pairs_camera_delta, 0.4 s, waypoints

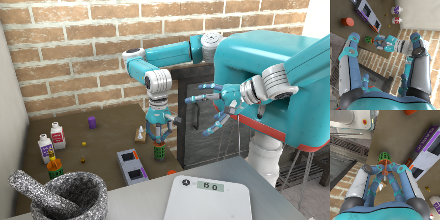R -21 99 889, 0 88 47, -100 -1 3, 8, tips 0 -11 123, 11 0 123, 0 11 123, -11 0 123. L 112 -2 730, -75 30 59, -66 -31 -68, 126, tips 0 73 123, 73 0 123, 0 -73 123, -73 0 123. Base. Camera 587, 0 -89 -46

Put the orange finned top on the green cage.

R: position x=+0 y=+1 z=+1 rotation rx=+0.0 ry=-0.4 rz=-0.2 grip=-1 thumb thumb_x=+0 thumb_y=-2 thumb_z=+0 index index_x=+1 index_y=+0 index_z=+0 middle middle_x=+0 middle_y=+1 middle_z=+0 ring ring_x=+0 ring_y=+0 ring_z=+0 | L: position x=+0 y=+0 z=+0 | base forward=-1 left=+0 turn_left=+0.0
